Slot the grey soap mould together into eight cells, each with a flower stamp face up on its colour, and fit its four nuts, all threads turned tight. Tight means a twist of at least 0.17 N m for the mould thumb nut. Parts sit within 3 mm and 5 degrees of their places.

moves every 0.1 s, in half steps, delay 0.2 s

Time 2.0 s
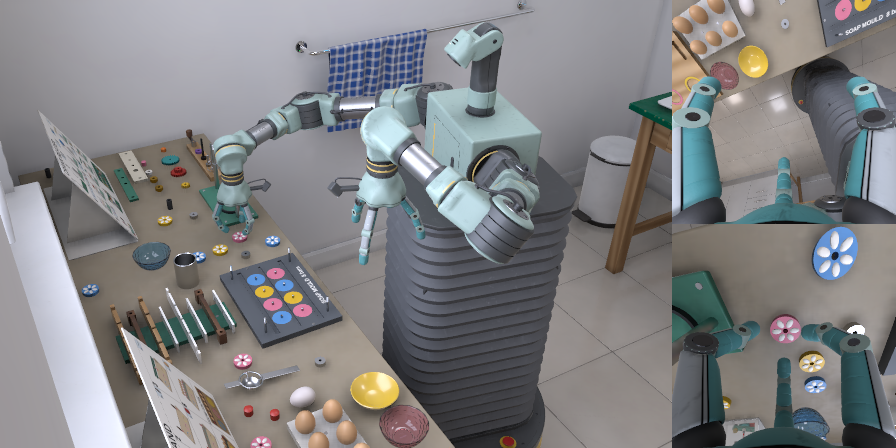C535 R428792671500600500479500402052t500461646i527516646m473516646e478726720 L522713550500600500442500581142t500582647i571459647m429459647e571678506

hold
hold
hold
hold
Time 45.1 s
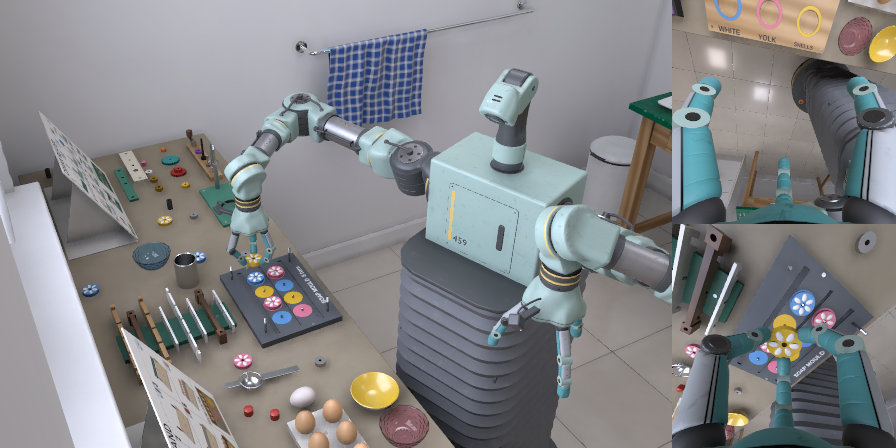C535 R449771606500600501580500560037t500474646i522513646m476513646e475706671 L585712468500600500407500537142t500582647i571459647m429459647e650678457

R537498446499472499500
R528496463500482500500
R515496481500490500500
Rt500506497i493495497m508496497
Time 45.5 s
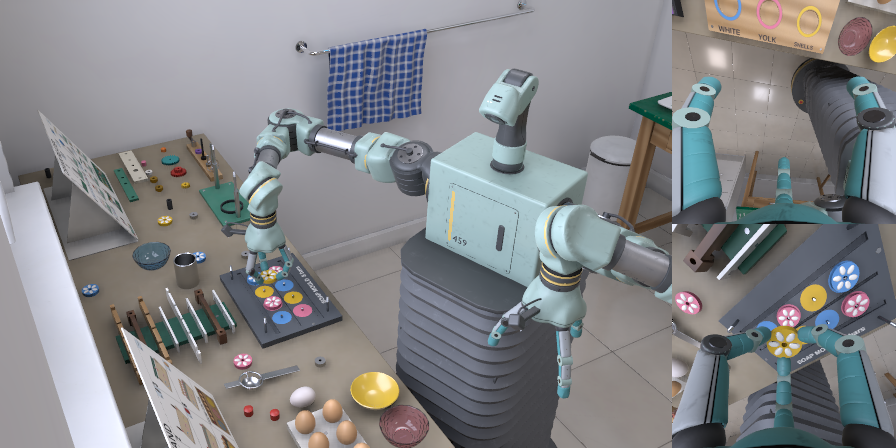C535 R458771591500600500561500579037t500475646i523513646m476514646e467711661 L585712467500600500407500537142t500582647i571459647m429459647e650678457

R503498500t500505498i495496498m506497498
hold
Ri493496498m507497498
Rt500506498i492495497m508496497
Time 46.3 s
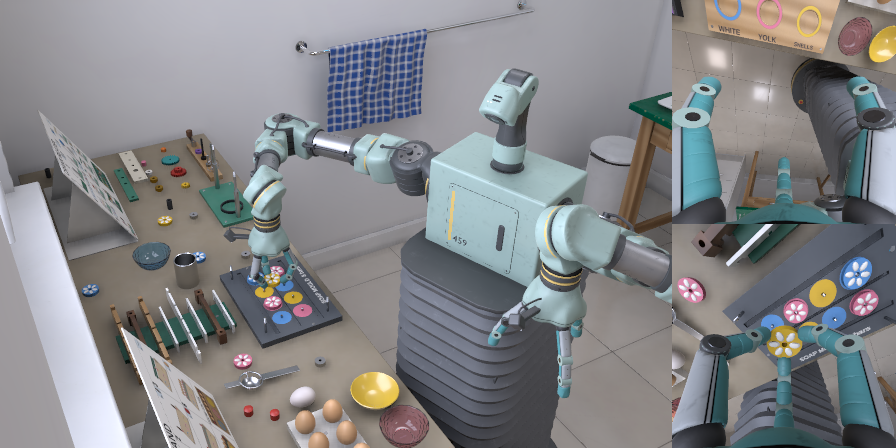C535 R460771589500600500558500582037t500474646i523513646m477514646e466713659 L585712468500600500407500537142t500582647i571459647m429459647e650678457

B483481521
Rt500505498 B478475528
B473469535
B469463541
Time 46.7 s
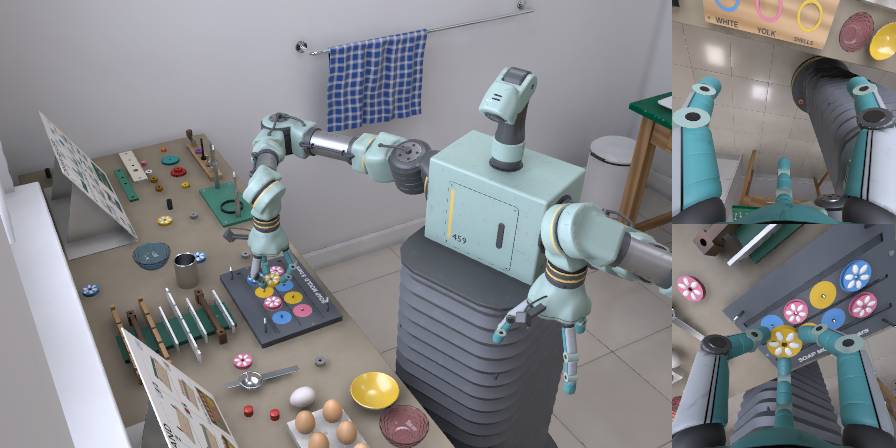C535 R460771589500600501555499583037t500474646i523513646m477514646e463712661 L589713472500600501406500534142t500582647i571459647m429459647e654678464

B465457546
B461453551
B457449555
B455446559
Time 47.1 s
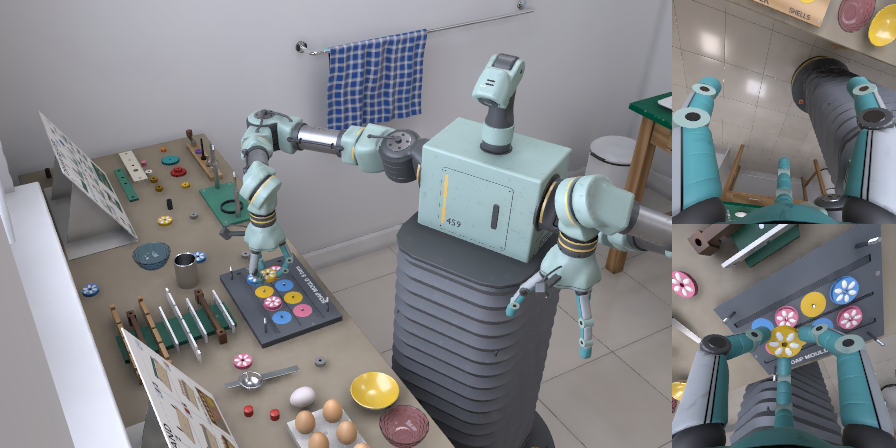C535 R457771594500600501546500589037t500474646i523513646m477514646e452712664 L598713491500600500403500523142t500582647i571459647m429459647e663678490

B453443562
Ri493497497m506496498 B452441564
B452440564
B452440564
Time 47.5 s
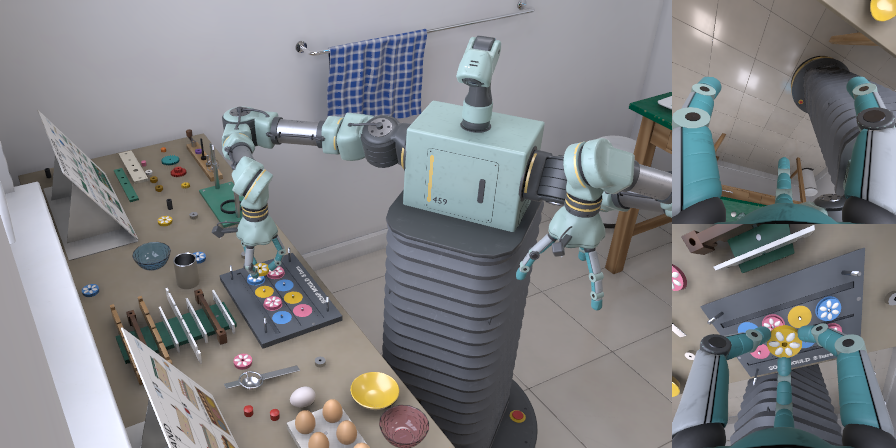C535 R452771600500600500531500595037t500474646i523513646m477514646e436712668 L608712521500600500400500507142t500582647i571459647m429459647e672678530

B452441564
B453443562
B455445560
B458449556
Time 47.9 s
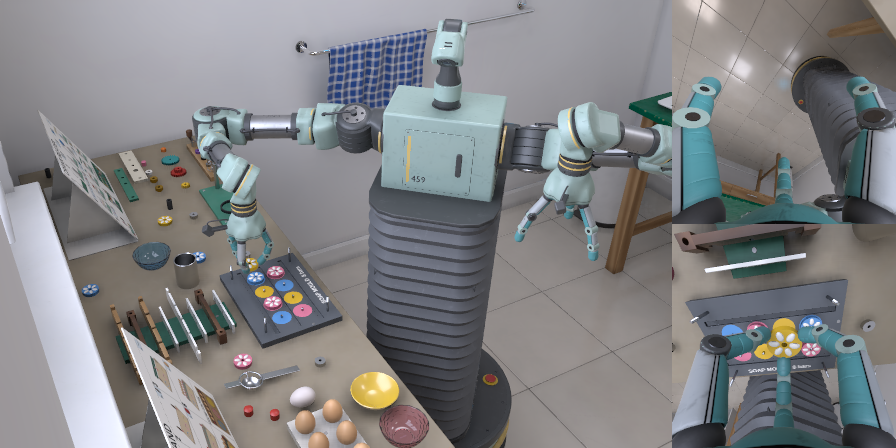C535 R444771604500600500513500599037t500474646i523514646m476514646e417713669 L612712555500600500401500489142t500582647i571459647m429459647e674678576

B460452552
B464457547
B468462542
B473468536
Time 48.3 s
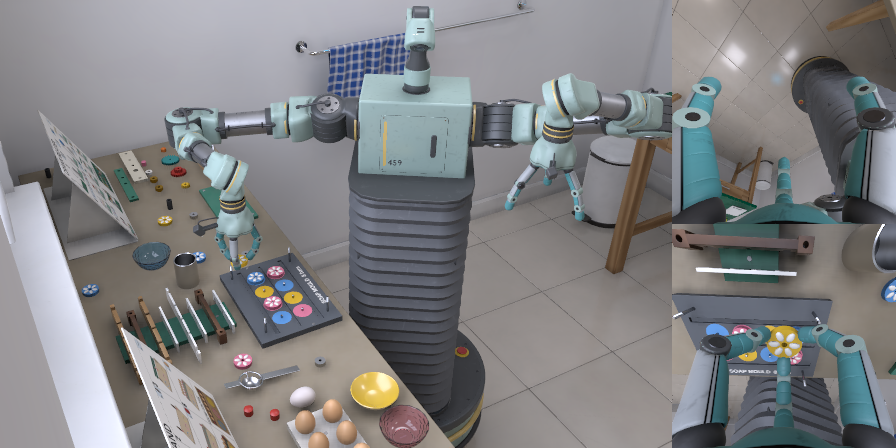C535 R437771608500600500498500600037t500474646i523514646m476514646e400713667 L611712586500600500404500474142t500582647i571459647m429459647e669678616

B477474529
B482480522
B488487515
B494493508
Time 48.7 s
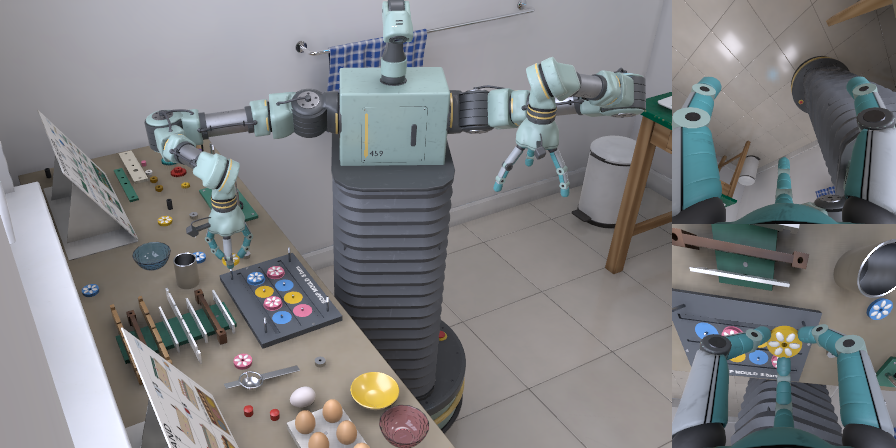C535 R433771609500600500487500599037t500474646i523514646m476514646e390713664 L607712606500600500407500464142t500582647i571459647m429459647e662678642

hold
hold
hold
hold
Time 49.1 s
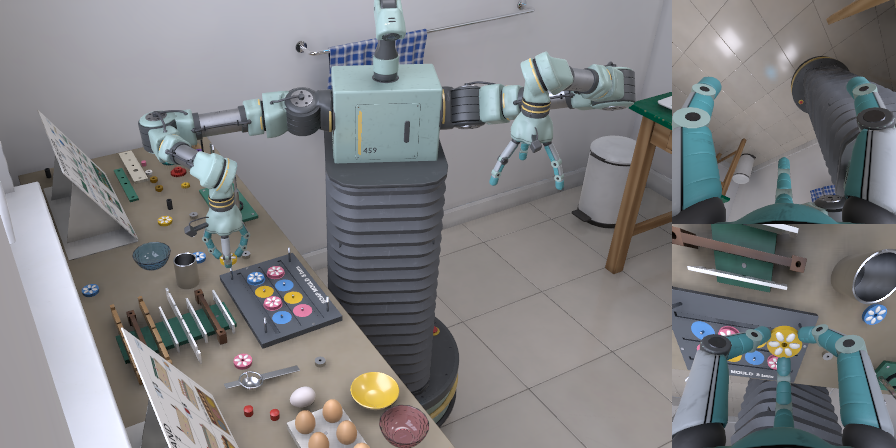C535 R432771609500600500484500599037t500474646i523514646m476514646e387713663 L606712611500600500408500461142t500582647i571459647m429459647e660678649

hold
R512494492
R529490475
R559490452
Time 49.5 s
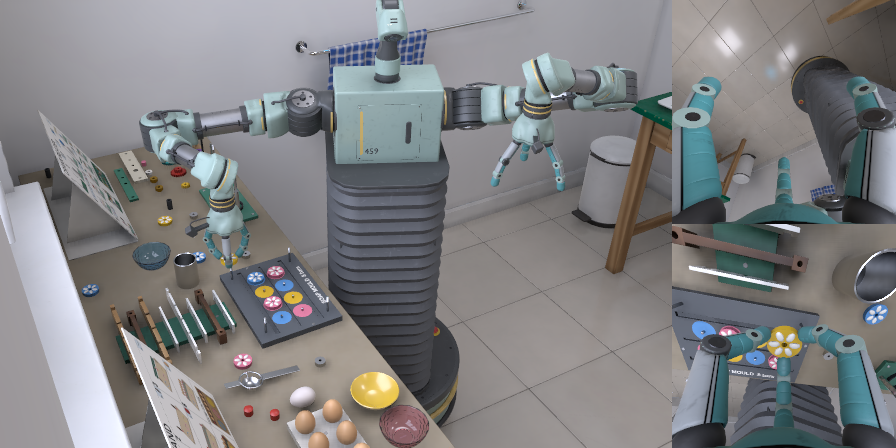C535 R432771609500600500484500599037t500474646i523514646m476514646e387712663 L606712611500600500408500461142t500582647i571459647m429459647e660678648

R588494441
R620504447500502500500
R640512467
R639532495
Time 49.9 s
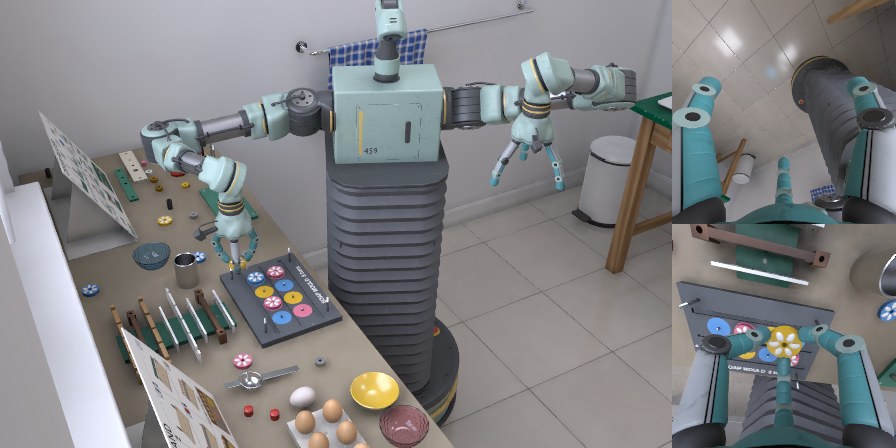C535 R440770602500600500484500599037t500474646i523514646m476514646e390716652 L606712611500600500408500461142t500582647i571459647m429459647e660678648

R623550516497502500500i495496498m507498497
R587568525
R553574521
R524564513t500506498i493495498m508496498
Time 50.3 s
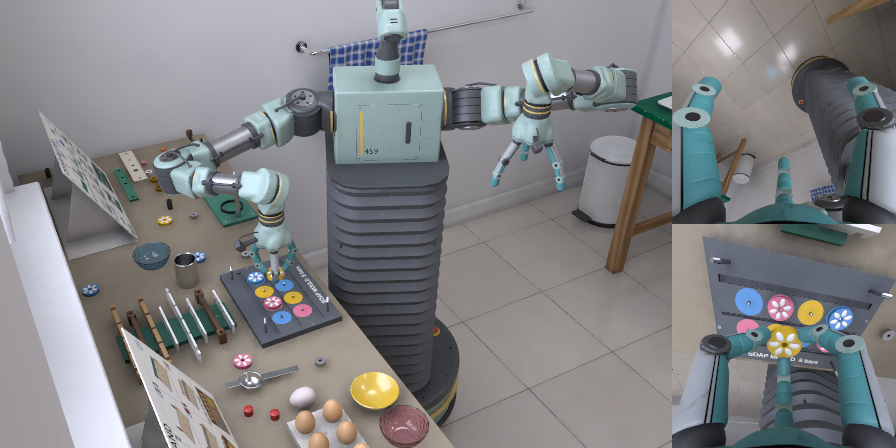C535 R464775599499600500485500599037t500474646i523514646m476514646e402725631 L606713611500600500408500461142t500582647i571459647m429459647e660678648

R508548506t500507498i491495497m509495497 L499498501
R501524501i490494497m510494497
Rt500506498i492495497m508495497
hold
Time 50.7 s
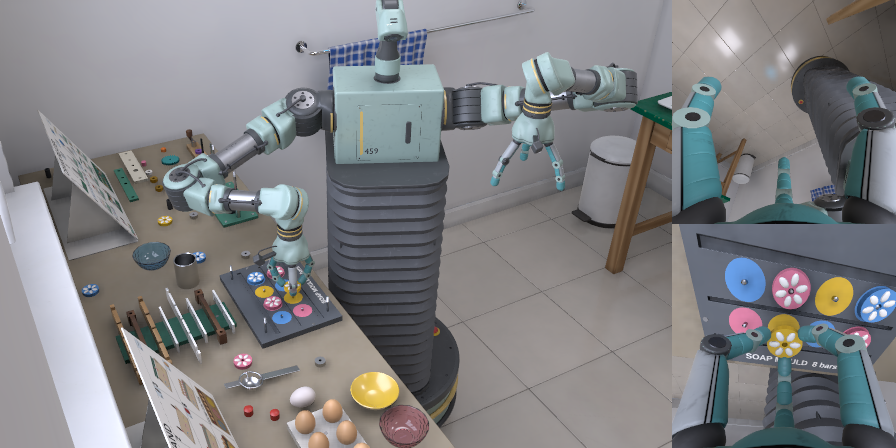C535 R471787601500600500486500599037t500475646i523513646m477514646e407733629 L606712611500600500408500461142t500582647i571459647m429459647e660678649

R500498503i492496497
hold
hold
hold
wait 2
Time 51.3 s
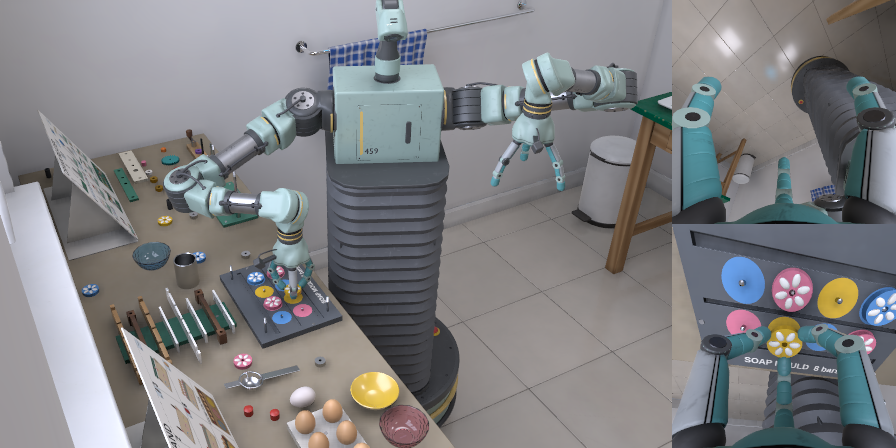C535 R471789601500600500486500599037t500474646i523513646m477514646e407734629 L606713611500600500408500461142t500582647i571459647m429459647e660678649

R499500501
R499504501
R499508501
R499510501
R500510500
R501510501
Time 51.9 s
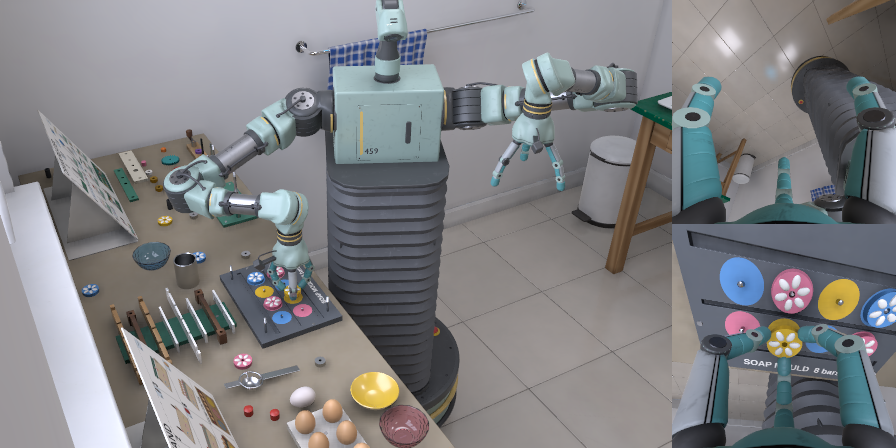C535 R471790601500600500486500599037t500474646i523513646m477514646e407734629 L606713611500600500408500461142t500582647i571459647m429459647e660678648

R501510501
R500510503
R499508501
R499506501
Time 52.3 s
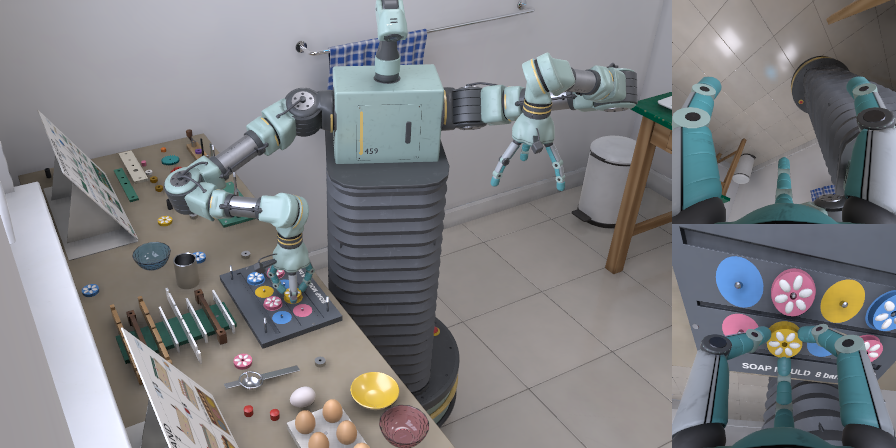C535 R471792601500600500486500599037t500474646i523513646m477514646e407736630 L606713611500600500408500461142t500582647i571459647m429459647e660678648

R499504501
hold
hold
R500498503t500505498i493496497m506497498
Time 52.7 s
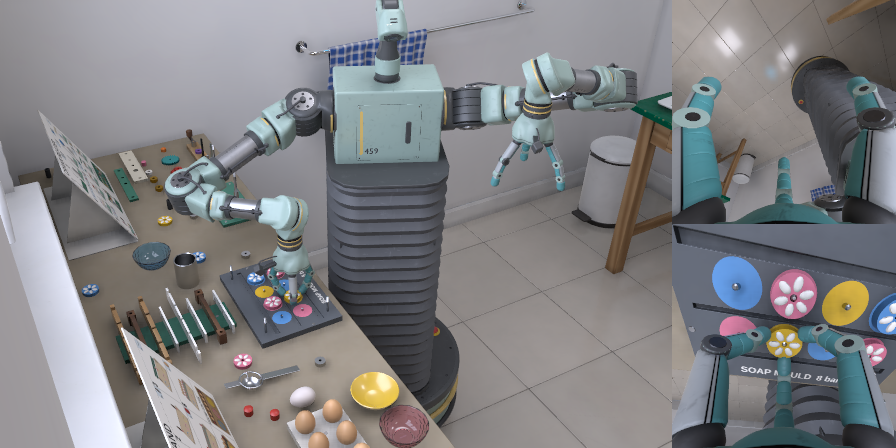C535 R471794601500600500486500599037t500474646i523513646m477514646e407736630 L606713611500600500408500461142t500582647i571459647m429459647e660678648

Rt500502499i497499499m503499499
R500496503t500499500i501500500m499500500
R500490503t500498500i502501500m498501500
R499472501t500497500i503502500m497502500
R493450498500502500500t500496500i504502500m497502500
R475438491500506500500t500495500
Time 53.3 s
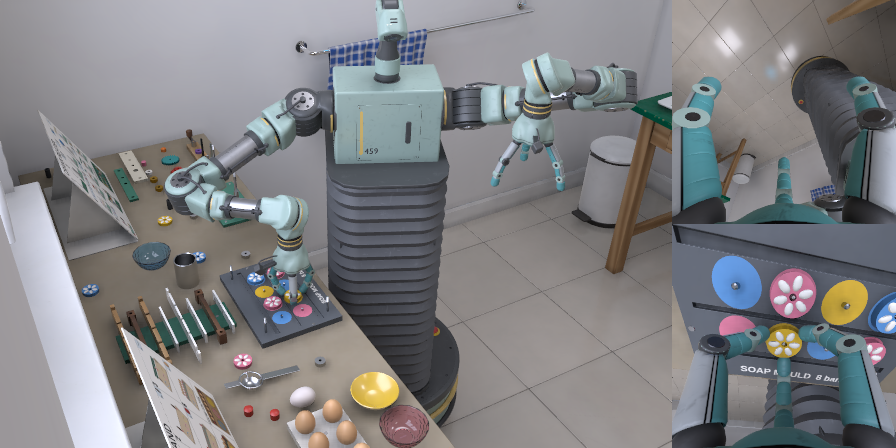C535 R471793601500600500486500599041t500472646i524514646m475514646e407736630 L606713611500600500408500461142t500582647i571459647m429459647e660678648

R449438485500514500500
R410454475500522500500i502501500
R379472469500532500500m499501500
R355488466499538501500t500499500
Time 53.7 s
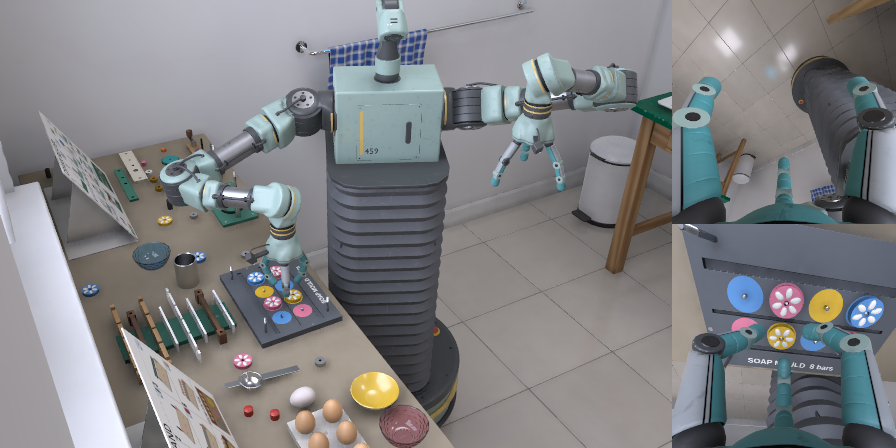C535 R466783599500600500491500600049t500467646i528516646m472516646e404731631 L607713611500600500408500461142t500582647i571459647m429459647e660678648

R345494468497540500500
R339496476497542500500
R339496482497542500500
R339498490499542501500
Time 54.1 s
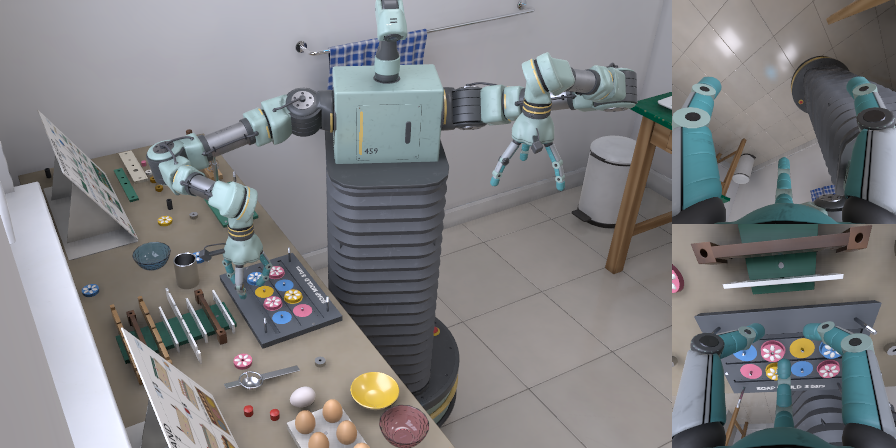C535 R440781593500600499514501599051t500466646i529517646m471517646e395724644 L606712611500600500408500461142t500582647i571459647m429459647e660678649

R339498499499542501500
R339498507499544501500
R340496514499544501500
R341496521499544501500
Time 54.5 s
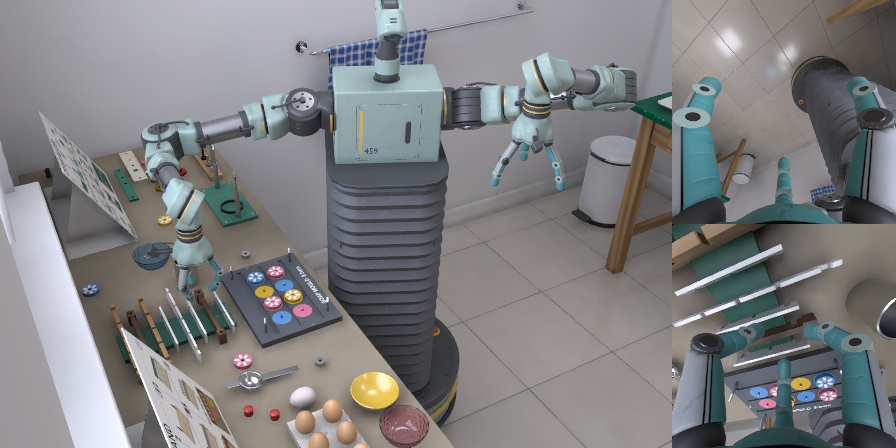C535 R411781591500600499539501592051t500466646i529517646m471517646e389718657 L606712611500600500408500461142t500582647i571459647m429459647e660678648

R342496528499542501500
R343496538497542503500
R347496545498542504500
R349496553500542503500
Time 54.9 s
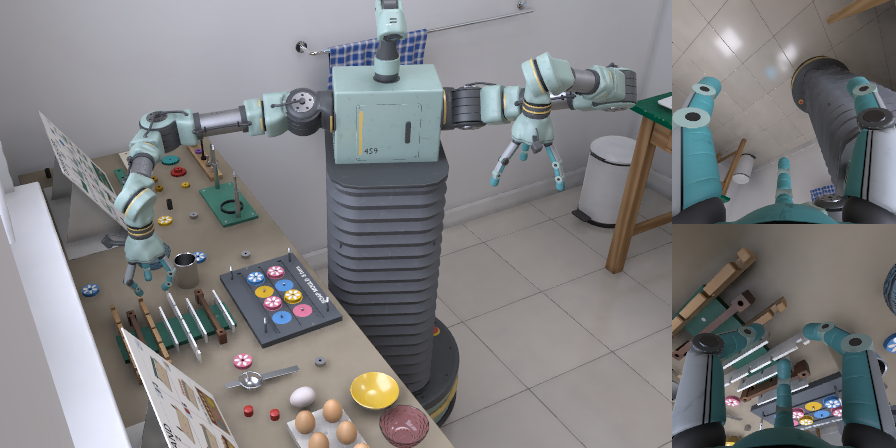C535 R382781595499600498562502578051t500466646i529517646m471517646e386714665 L606712611500600500408500461142t500582647i571459647m429459647e660678648

R354498558500540503500
R367508560499536501500
R387522555499532501500
R417540543499524501500
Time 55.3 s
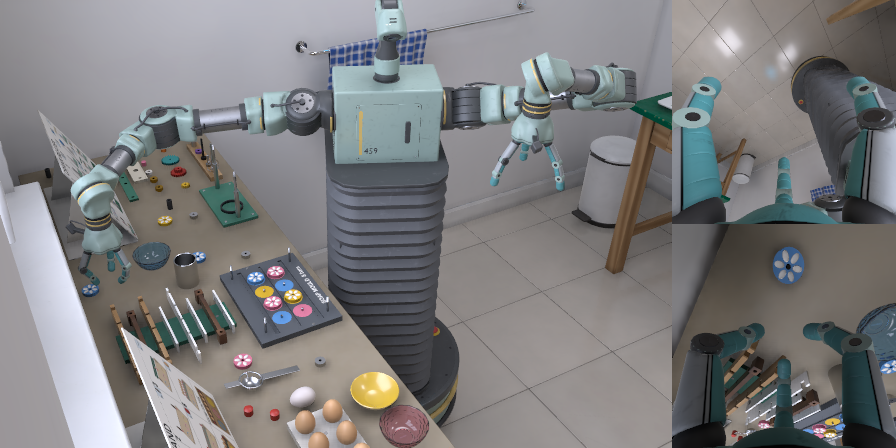C535 R355781604498600498580503560051t500466646i529517646m471517646e386712669 L606712611500600500408500461142t500582647i571459647m429459647e660678648

R445552530500516503500
R473550518500508503500
R491538508
R500520503
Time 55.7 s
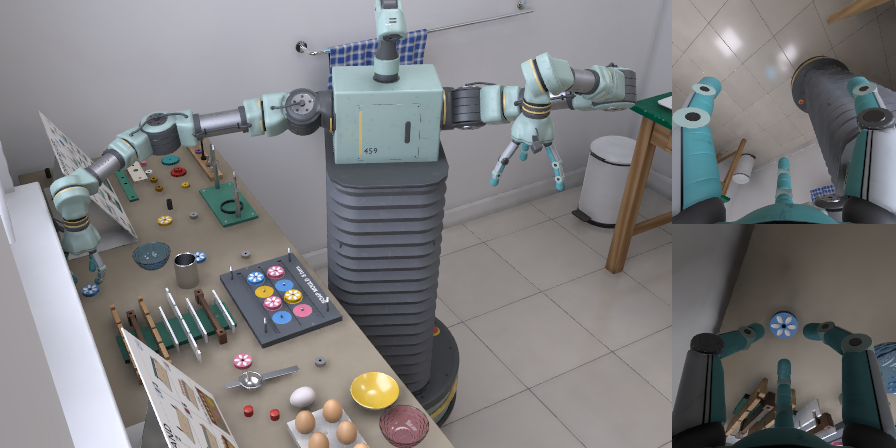C535 R340789611498600498588503548051t500466646i529517646m471517646e386715666 L606712611500600500408500461142t500582647i571459647m429459647e660678648

R503508503
hold
hold
hold
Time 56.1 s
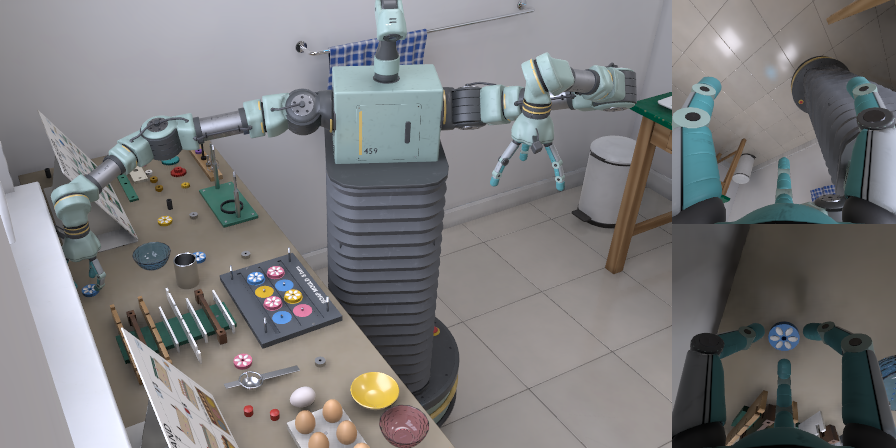C535 R340793612497600498588504547051t500466646i529517646m471517646e387718664 L606712611500600500408500461142t500582647i571459647m429459647e660678648

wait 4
R503494503
hold
hold
hold
R504500499
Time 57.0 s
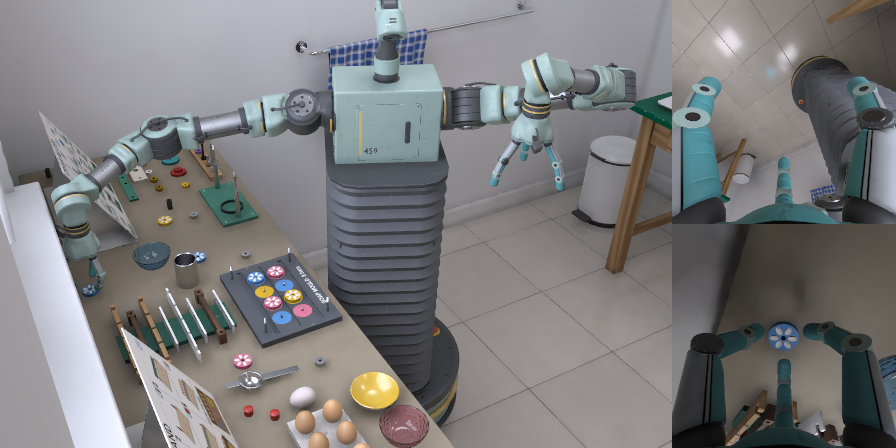C535 R340793612497600498588504547051t500466646i529517646m471517646e387717665 L606712611500600500408500461142t500582647i571459647m429459647e660678648

R506504497
R506512497
R504518502
R503520503
R503516503
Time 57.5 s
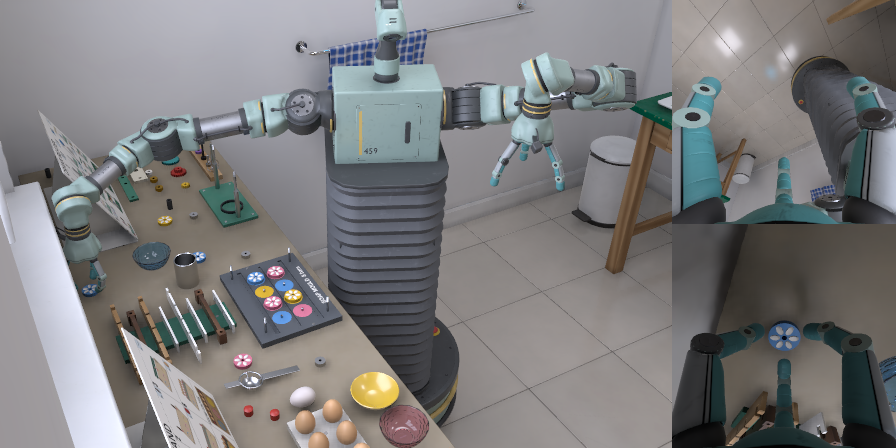C535 R340794611497600498588504547051t500466646i529517646m471517646e387718664 L606712611500600500408500461142t500582647i571459647m429459647e660678648

hold
hold
hold
R501498501t500504500i497499500m503498500
